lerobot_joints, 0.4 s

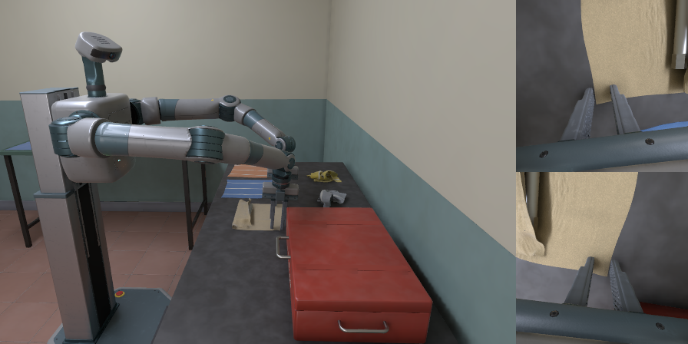R joints 91 13 -113 66 -75 70 -41, 706 -69 14, -7 4 -100, 100 0 -7, 27. L joints 93 18 -117 65 -72 69 -48, 722 145 14, -7 -3 -100, -100 0 7, 28. Torso joints 659. Base. Camera 685 -1274 625, -4 95 -31, 100 4 -1
{"right_j1.pos": 90.7, "right_j2.pos": 12.8, "right_j3.pos": -113.0, "right_j4.pos": 65.7, "right_j5.pos": -74.9, "right_j6.pos": 70.3, "right_j7.pos": -40.5, "right_grip.pos": 21, "left_j1.pos": 92.6, "left_j2.pos": 18.3, "left_j3.pos": -117.3, "left_j4.pos": 65.3, "left_j5.pos": -71.8, "left_j6.pos": 68.6, "left_j7.pos": -47.9, "left_grip.pos": 22, "t1.pos": 658.9, "forward.pos": 0.0, "left.pos": 0.0, "turn_left.pos": 0.0}

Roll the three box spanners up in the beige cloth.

{"right_j1.pos": 90.8, "right_j2.pos": 13.1, "right_j3.pos": -113.2, "right_j4.pos": 67.2, "right_j5.pos": -75.3, "right_j6.pos": 69.9, "right_j7.pos": -39.3, "right_grip.pos": 15, "left_j1.pos": 92.6, "left_j2.pos": 18.8, "left_j3.pos": -117.5, "left_j4.pos": 66.9, "left_j5.pos": -71.9, "left_j6.pos": 68.3, "left_j7.pos": -47.0, "left_grip.pos": 14, "t1.pos": 658.2, "forward.pos": 0.0, "left.pos": 0.1, "turn_left.pos": 0.0}
